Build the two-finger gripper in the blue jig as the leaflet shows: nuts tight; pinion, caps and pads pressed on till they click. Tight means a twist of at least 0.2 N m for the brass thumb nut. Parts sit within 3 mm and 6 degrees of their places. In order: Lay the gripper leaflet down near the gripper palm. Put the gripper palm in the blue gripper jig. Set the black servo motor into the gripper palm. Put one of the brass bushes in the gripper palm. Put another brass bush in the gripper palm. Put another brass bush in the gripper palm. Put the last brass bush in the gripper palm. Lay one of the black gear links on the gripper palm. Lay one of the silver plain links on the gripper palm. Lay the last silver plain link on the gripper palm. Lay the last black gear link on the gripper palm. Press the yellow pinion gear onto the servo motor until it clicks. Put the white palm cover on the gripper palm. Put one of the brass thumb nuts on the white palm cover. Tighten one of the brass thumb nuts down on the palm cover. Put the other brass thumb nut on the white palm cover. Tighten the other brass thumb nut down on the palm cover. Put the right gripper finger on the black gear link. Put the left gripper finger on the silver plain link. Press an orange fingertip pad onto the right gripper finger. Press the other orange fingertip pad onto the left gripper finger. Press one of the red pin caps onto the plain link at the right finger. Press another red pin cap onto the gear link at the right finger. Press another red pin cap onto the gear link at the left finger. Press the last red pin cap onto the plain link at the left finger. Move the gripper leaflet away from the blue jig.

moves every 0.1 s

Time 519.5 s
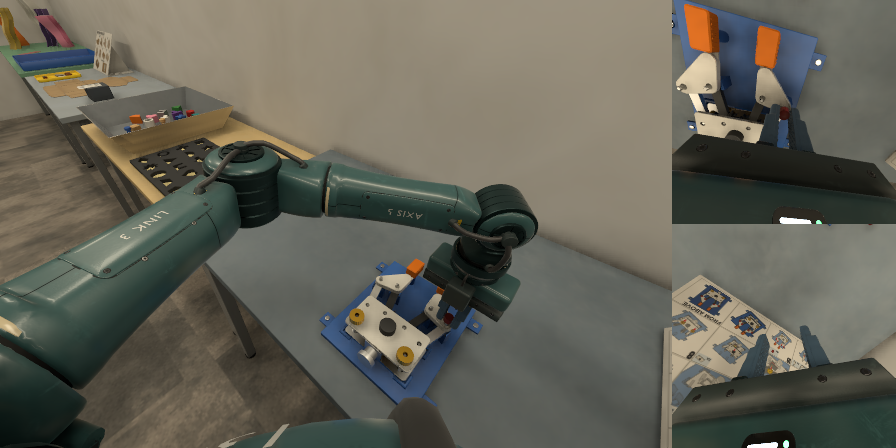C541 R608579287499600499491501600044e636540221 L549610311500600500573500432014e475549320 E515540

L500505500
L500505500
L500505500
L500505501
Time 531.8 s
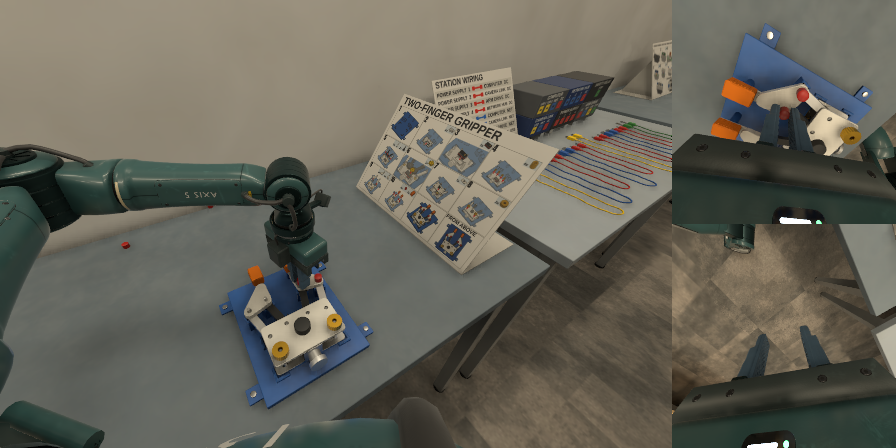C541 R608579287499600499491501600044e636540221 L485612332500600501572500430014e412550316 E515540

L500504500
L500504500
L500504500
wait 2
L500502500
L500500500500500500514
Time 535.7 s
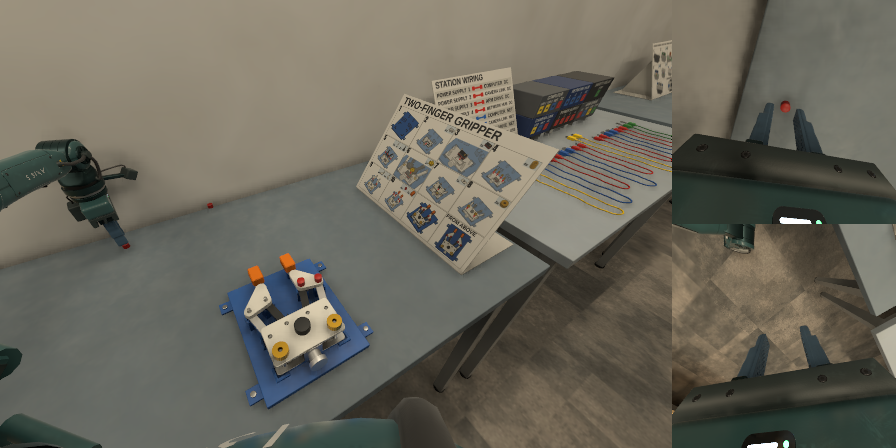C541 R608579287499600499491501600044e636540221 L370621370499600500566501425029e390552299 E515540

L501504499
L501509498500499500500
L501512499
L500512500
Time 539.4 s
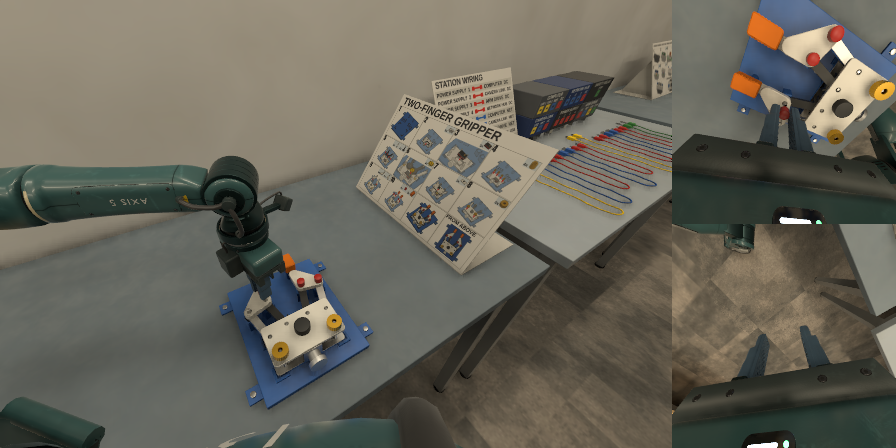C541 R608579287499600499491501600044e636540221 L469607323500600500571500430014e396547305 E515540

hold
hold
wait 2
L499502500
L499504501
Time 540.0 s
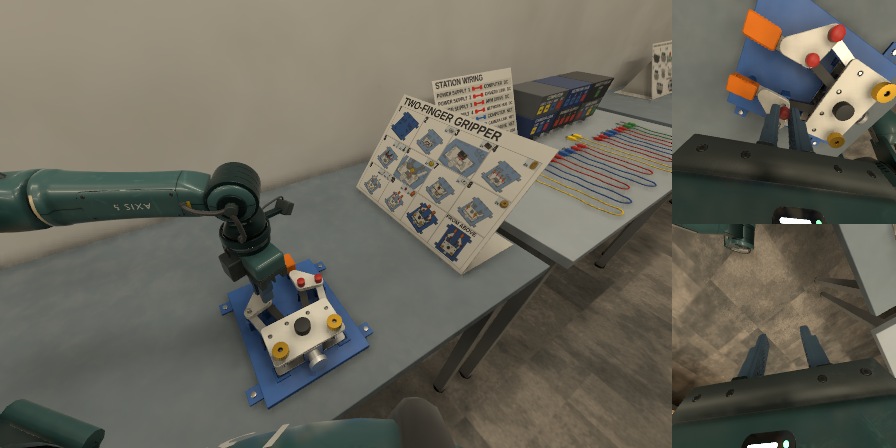C541 R608579287499600499491501600044e636540221 L470609323501600500571500430014e396548305 E515540

L500505500
L500505500
L500505500
L500506500
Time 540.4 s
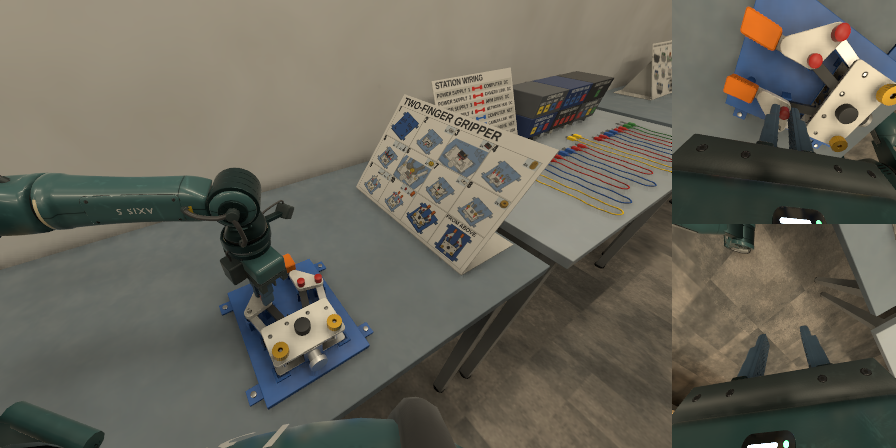C541 R608579287499600499491501600044e636540221 L470611323501600500571500430014e396549305 E515540

L500506500
L500505500
L500504500
L500504500
hold
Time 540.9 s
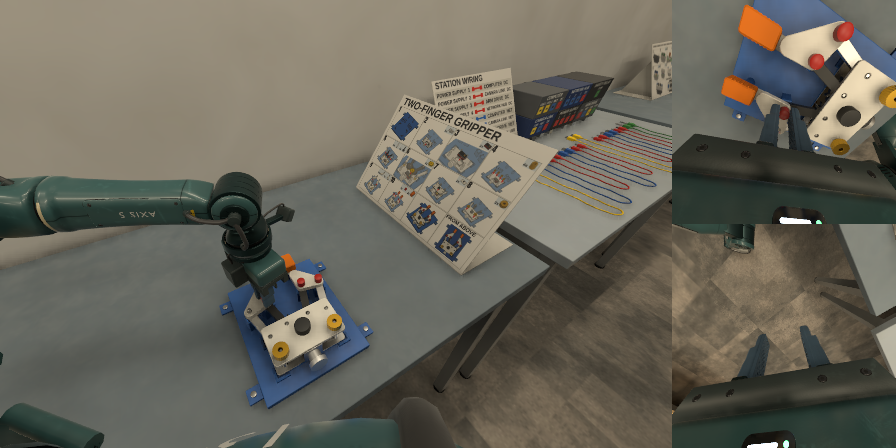C541 R608580287499600499491501600044e636540221 L470613323501600500571500430014e397549306 E515540

hold
L500502500
L500500500500500500515
L500500500500500500505
hold
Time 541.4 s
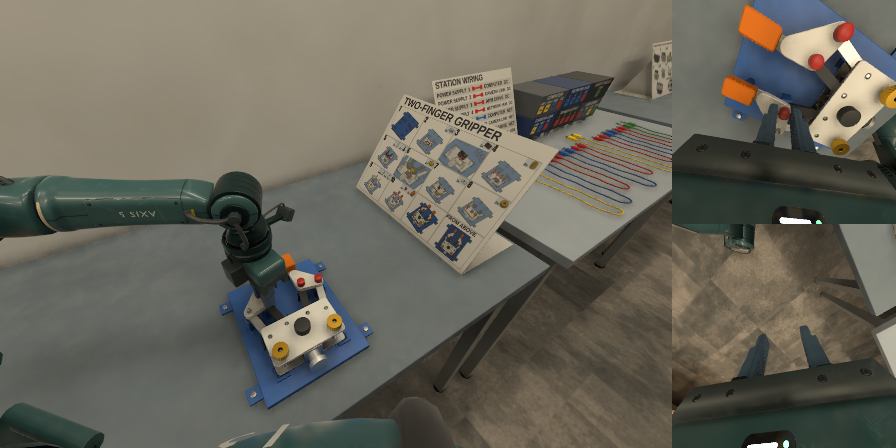C541 R608579287499600499491501600044e636540221 L470613323501600500571500430019e397549305 E515540

hold
L500498500
L499489501
L497480504501502500508
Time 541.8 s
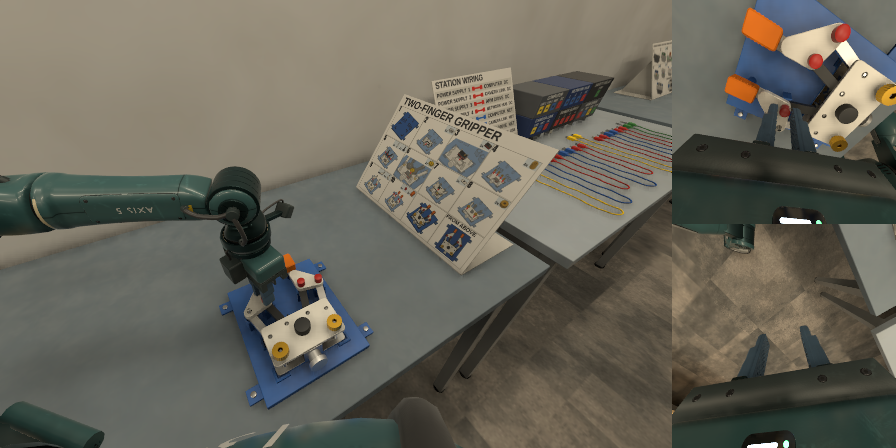C541 R608579287499600499491501600044e636540221 L469610323501600500571500430019e396549305 E515540

L488476517503510502500
L479478532504520503500
L471486543505526504500
L467495549505530506500
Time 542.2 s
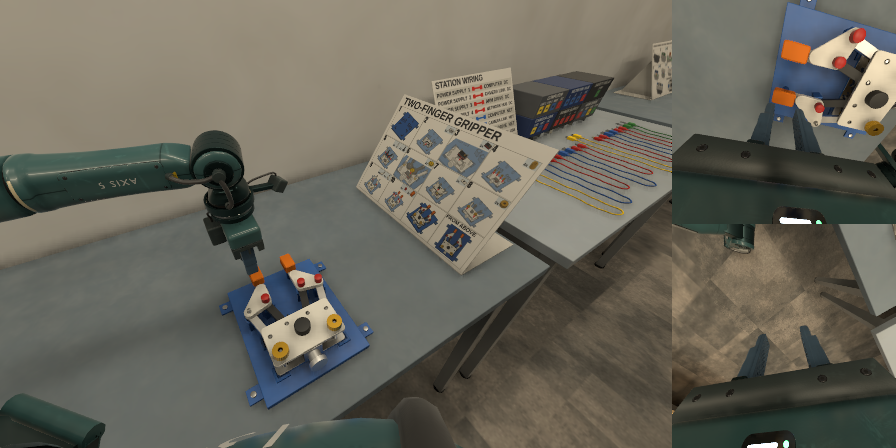C541 R608579287499600499491501600044e636540221 L460602337497600507547508412027e393545303 E515540

Re500501500 L465499551505531507500e496495496
L465500551505532508500
L465499551505531509500
L465500551505531509500
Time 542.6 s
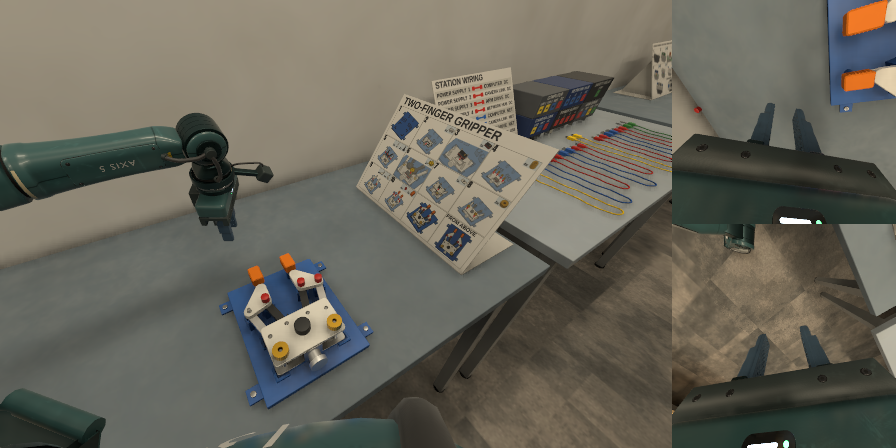C541 R608579287499600499491501600044e636540221 L444602359490598517501517401027e392544302 E515540

L466500552504531510500
L466500551504531511500
L467500551503531512500
L466500551503530513500
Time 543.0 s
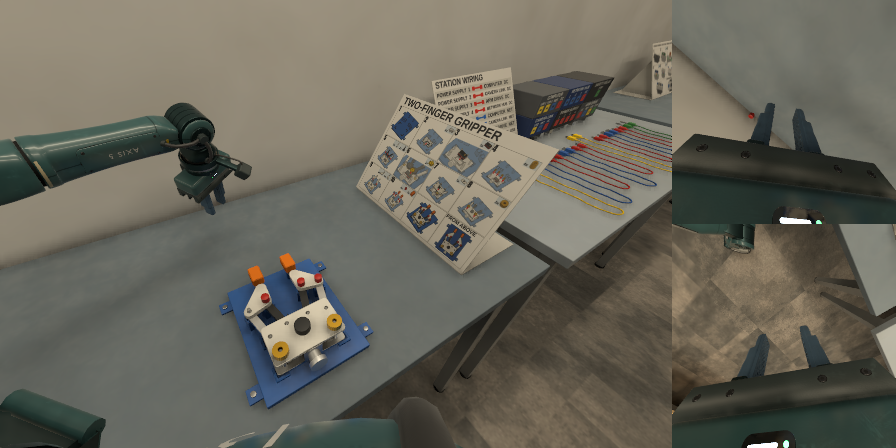C541 R608579287499600499491501600044e636540221 L429602381484595527455517412027e395544304 E515540

L466499552502530514500
L465500552502530514500e519498515
L468505549502528514500
L471512544502525513500
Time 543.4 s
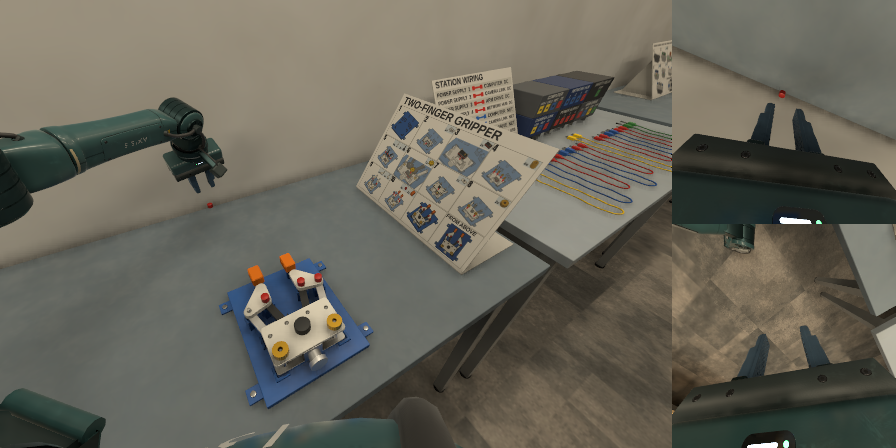C541 R608579287499600499491501600044e636540221 L416602400479591535424507435027e403544310 E515540

L481528530501517510500
L491538516501509505500
L498536506
L500527501500501501500
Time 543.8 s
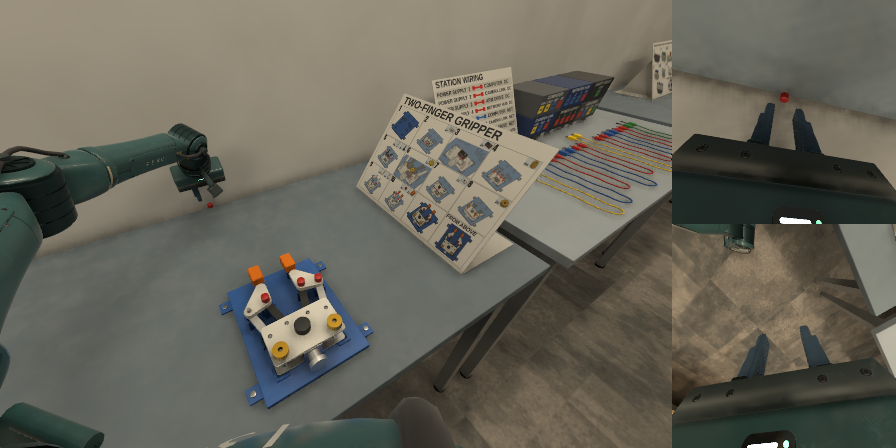C541 R608579287499600499491501600044e636540221 L411616408477589539414500449027e410551314 E515540

L501514500
hold
L501501500
hold
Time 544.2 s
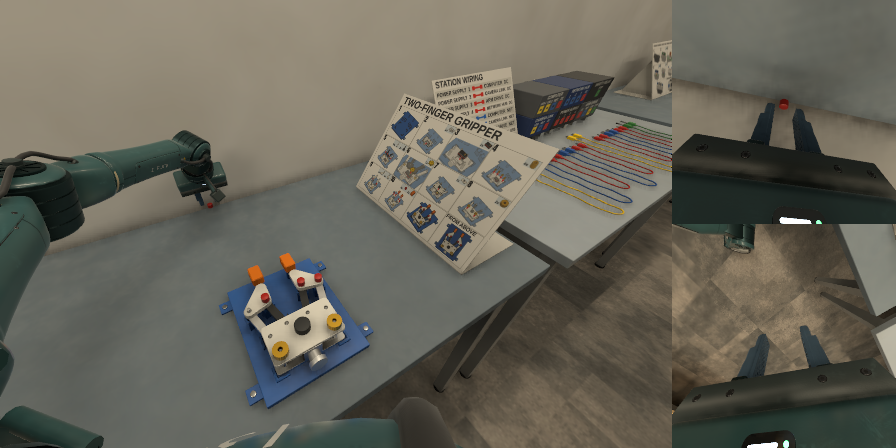C541 R608579287499600499491501600044e636540221 L411619408476589539414499449027e411552315 E515540

hold
hold
L498506502
L496512505501500500500
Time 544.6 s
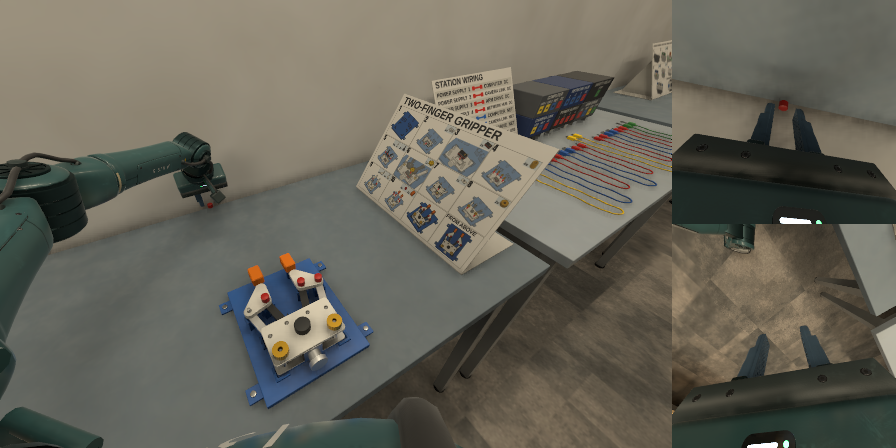C541 R608579287499600499491501600044e636540221 L410620409476589539414499449027e411553315 E515540

L496514507
L496511506
L498507504
L499503502500500500480
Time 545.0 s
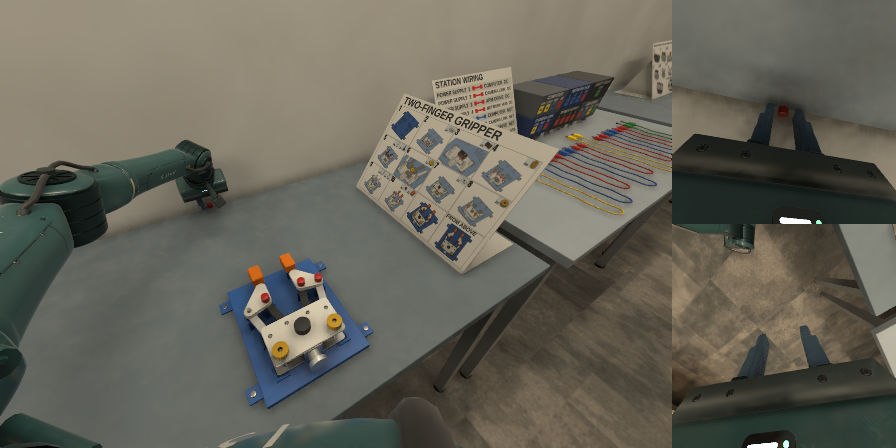C541 R608579287499600499491501600044e636540221 L409625411476589540414500449027e415556317 E515540

L500501501
hold
hold
L501499499
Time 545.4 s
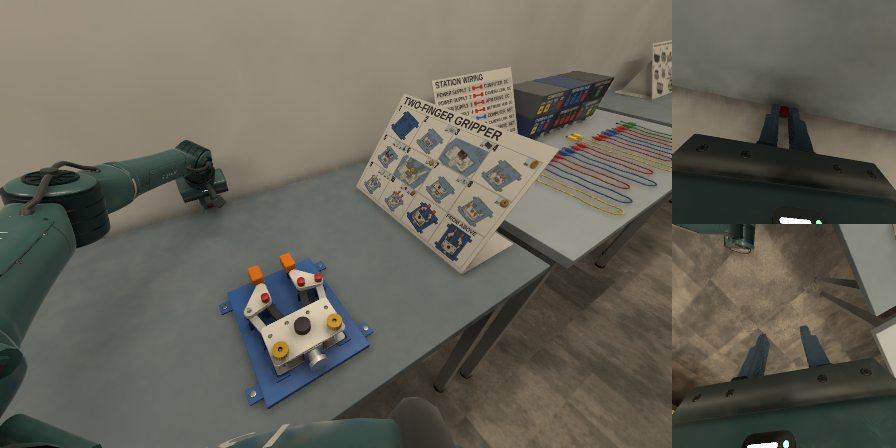C541 R608579287499600499491501600044e636540221 L409625411476589540414499449014e416556317 E515540

L502492496
L504482493
L504467492
L504456493
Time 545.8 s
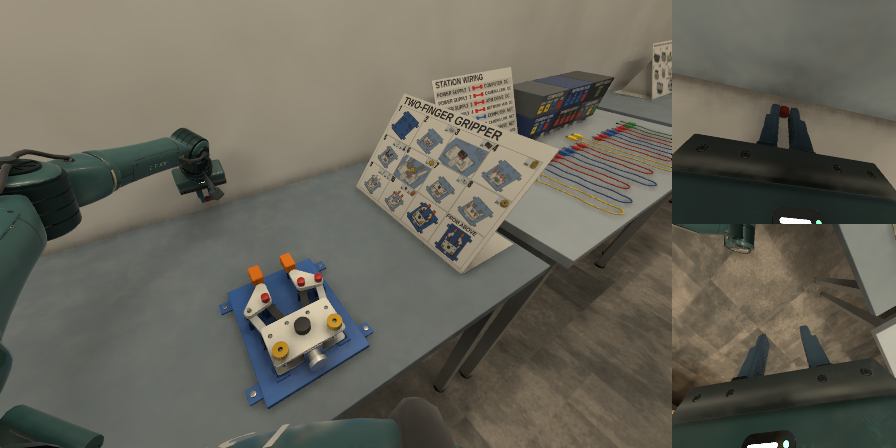C541 R608579287499600499491501600044e636540221 L411614408476588540414500449014e410552315 E515540

L506456489
L510463482499499500500
L518476468500497500500
L525488455500496499500
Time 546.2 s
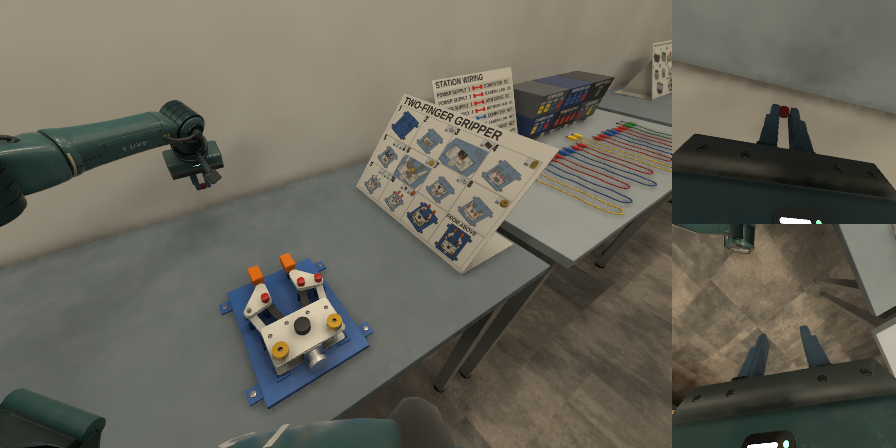C541 R608579287499600499491501600044e636540221 L417601398475588540415500447014e402544309 E515540

L529496449499496500500
L529499449499496500500
L530501448499496500500
L530501447499496499500
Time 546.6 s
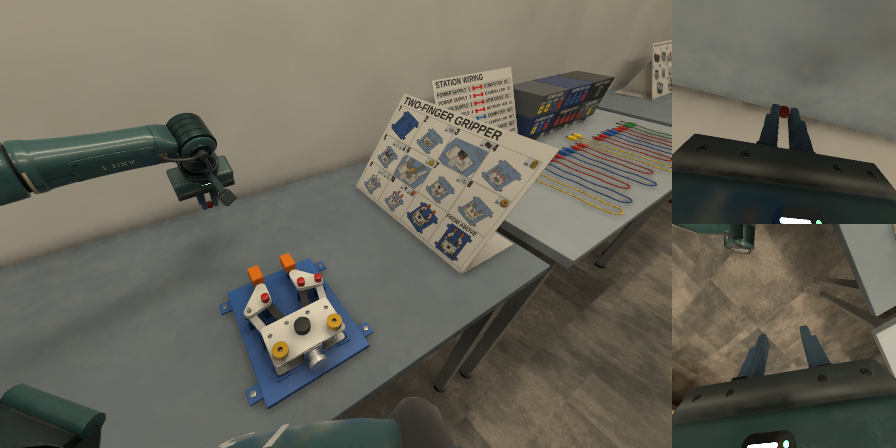C541 R608579287499600499491501600044e636540221 L429600376474589538418500442014e393543302 E515540

L530501448499496499500e495496494
L530501448499495500500
L530501448499495500500
L530501448499496500500
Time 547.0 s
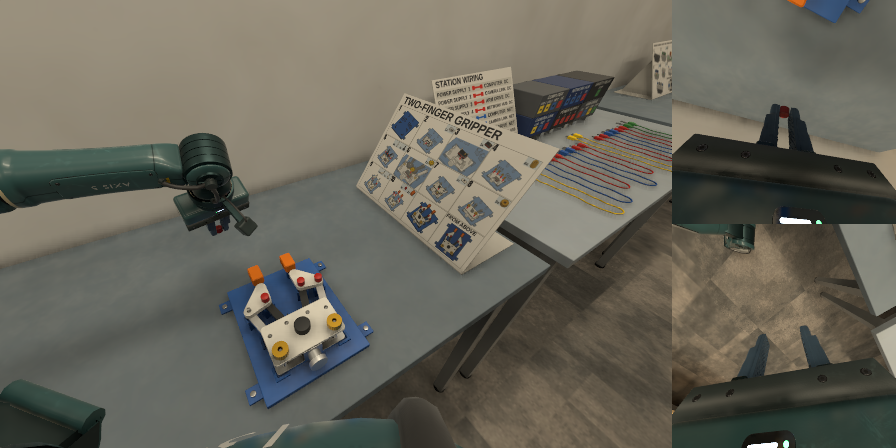C541 R608579287499600499491501600044e636540221 L442600354472589536422501437014e391542300 E515540

L530502448499496500500
L531501448499496500500
L531501448499496500500
L530503449499496500500
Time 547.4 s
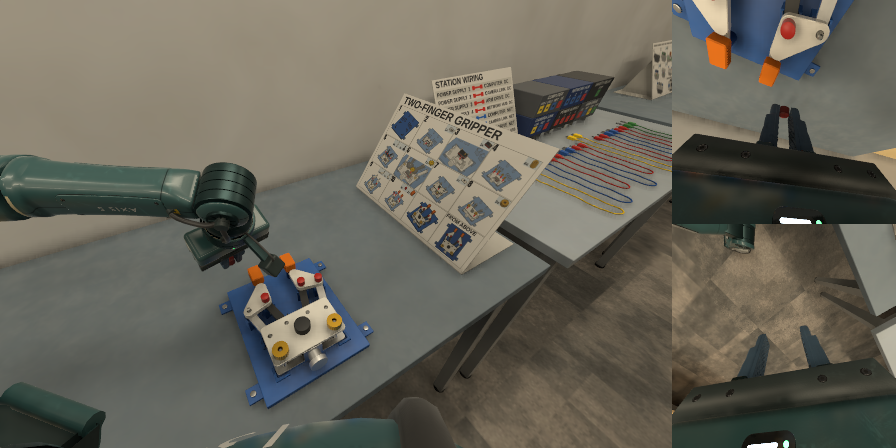C541 R608579287499600499491501600044e636540221 L455600332470589535426501433014e396542305 E515540

L528508451499496500500e529501523
L525514457500497500500e534496524
L516518472500498500500e527500517
L508518486e515506509
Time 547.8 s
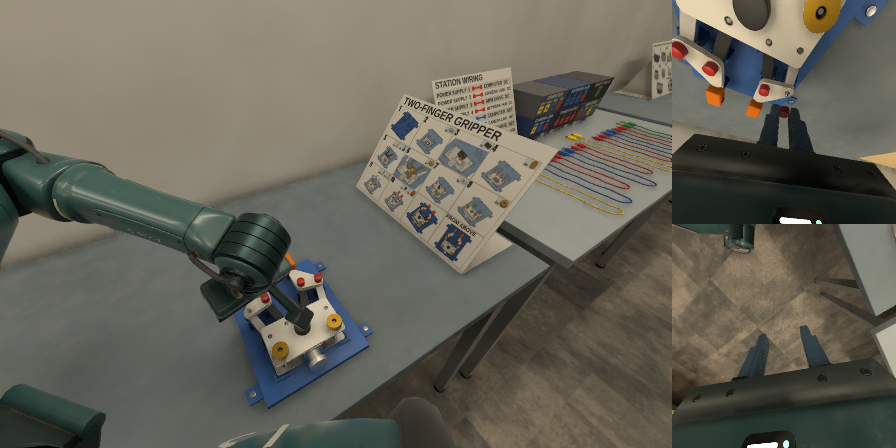C541 R608579287499600499491501600044e636540221 L464606317469589534429501430014e408542314 E515540

L503513495e505507503
hold
hold
hold
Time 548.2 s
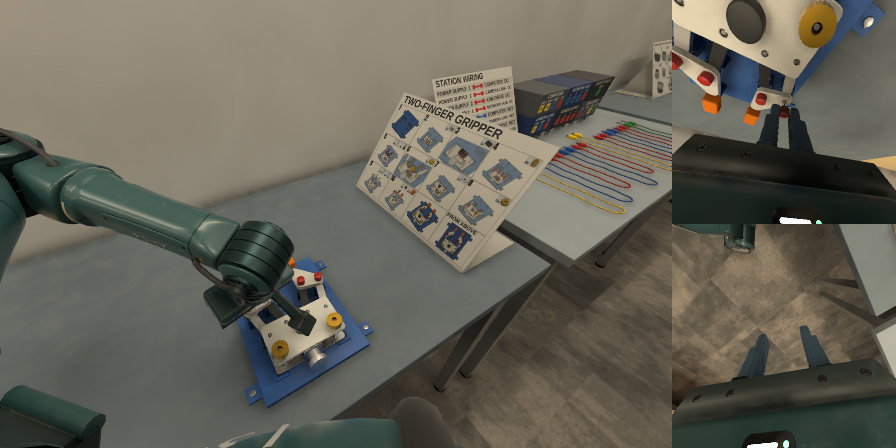C541 R608578287499600499491501600044e636540221 L464607316469589533428501430014e409543315 E515540

hold
L499501500499499500500
L499501501
L500501501499500500500
L500502501
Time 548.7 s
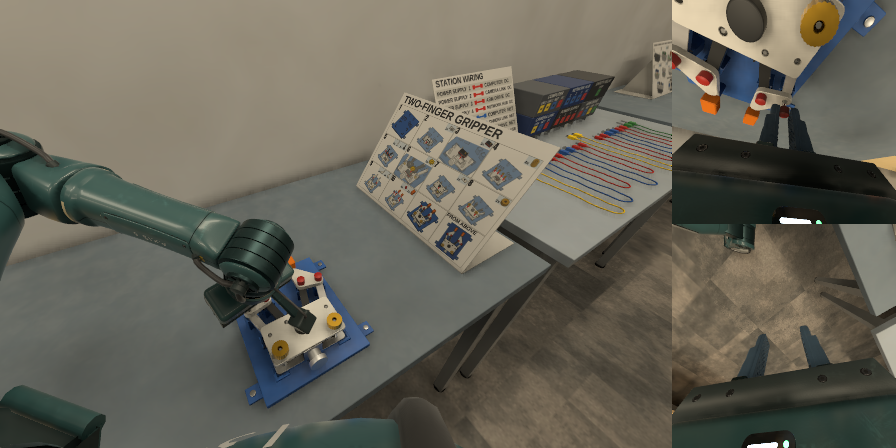C541 R608578287499600499491501600044e636540221 L464607316469590532429500430014e409543314 E515540

L500503500
L500504500
L500505500
L500505500
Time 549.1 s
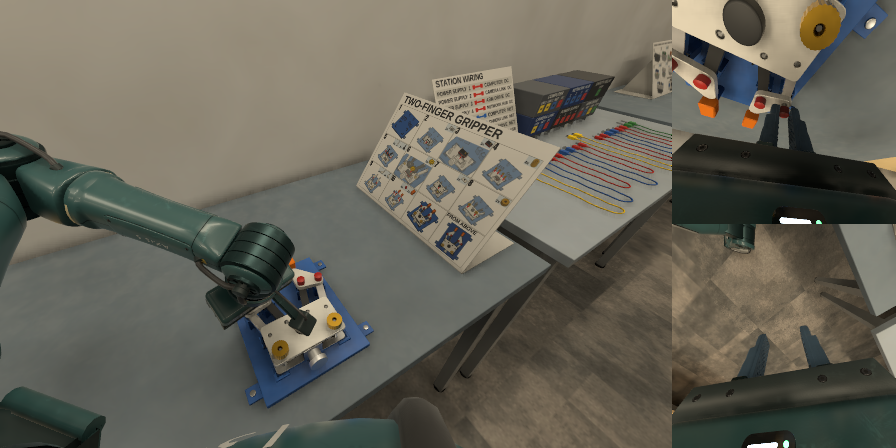C541 R608578287499600499491501600044e636540221 L464609316469590532429500430014e409544315 E515540

L500504500
L500504500
L500504500
L500504500
